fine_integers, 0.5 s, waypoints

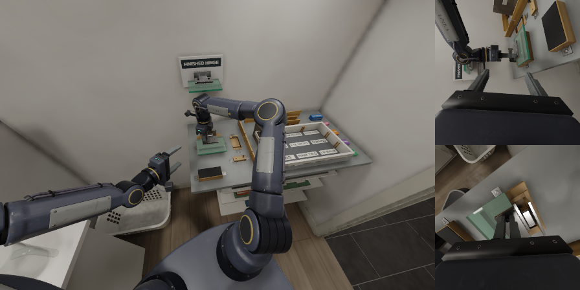R 576 -258 76, 0 0 -100, 70 -72 0, 8. L 447 -76 173, 52 -81 -28, -15 24 -96, 80. Base. Head -29 48. Camera 42 -39 655, 58 -33 -74, -49 -87 0
57557,-25791,7616,-29091,-11816,-55,838,44680,-7564,17252,-6371,21853,-16309,7972,0,0,0,-5095,8351

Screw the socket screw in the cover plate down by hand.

57506,-25737,7619,-30840,6216,-20,0,44664,-7579,17260,-6368,21856,-16303,7972,3,10,4,-5091,8350
